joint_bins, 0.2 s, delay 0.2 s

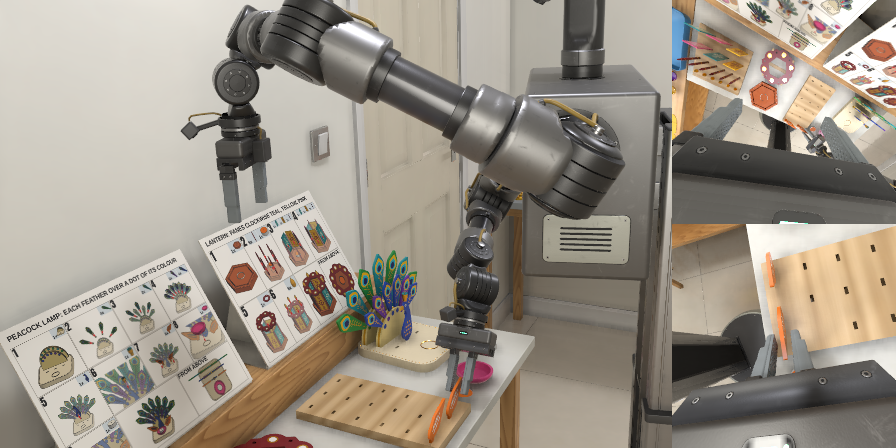R joints 33 43 -96 121 -19 -41 44, 264 -98 809, 14 53 -84, 97 -25 0, 20. L joints 120 7 -111 73 -84 34 152, 584 114 1245, 0 0 -100, 0 -100 0, 110. Torso joints 856. Base. Camera 100 1225 1571, 27 -92 -29, -96 -27 -6

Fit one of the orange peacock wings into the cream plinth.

128 128 128 128 128 128 128 7 128 128 128 128 128 128 128 255 128 128 128 128
